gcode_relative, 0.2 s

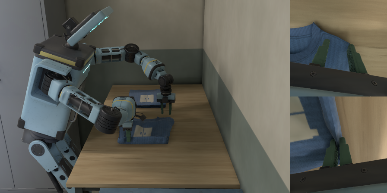R 365 -114 35, -1 0 -100, 0 -100 0, 6. L 576 195 57, 0 -1 -100, 98 -18 0, 37. Base. Camera 529 -1630 831, -4 94 -34, 100 3 -3

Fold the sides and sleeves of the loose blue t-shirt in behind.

T1 G91 G1 X0.0 Y0.0 Z0.0 A0.0 B0.0 C0.0 S3.5
T2 G91 G1 X-1.8 Y1.8 Z-12.8 A-0.1 B0.0 C-0.3 S37.2
